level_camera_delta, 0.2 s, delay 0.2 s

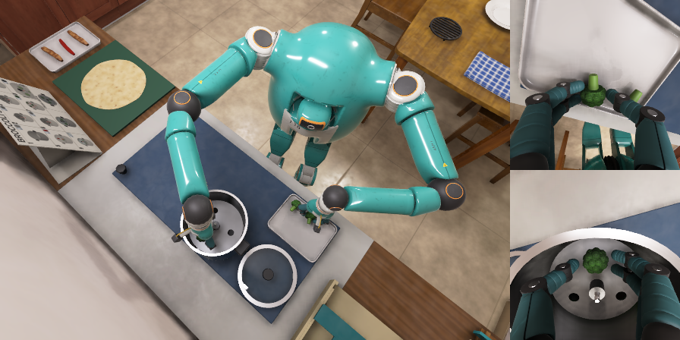R -129 886 159, -8 99 -7, -61 1 79, 46, tips 0 -32 146, 12 31 147, -12 31 147. L 242 981 246, -8 100 2, -94 -8 33, 32, tips 0 24 145, 12 -23 145, -12 -28 147. Base. Camera 1028, 4 92 40, 100 -4 0

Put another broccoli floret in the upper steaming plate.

R500478500500500500506t500496500i500504500m500504500 L500483501500499501485t500495499i500502500m500509498 B500500500
